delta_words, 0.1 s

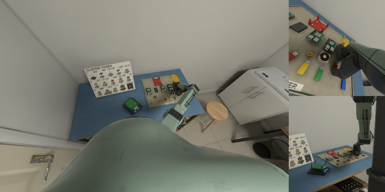R 356 846 565, 0 100 -1, -8 1 100, 12, tips 19 34 149, 20 78 150, 8 53 89, -13 48 80. Base. Camera 870, 0 85 53, 100 0 0

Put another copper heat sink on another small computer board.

R up 1 tipaway 0 close 2t500502500i500497500m500500500r500500500 B500500500
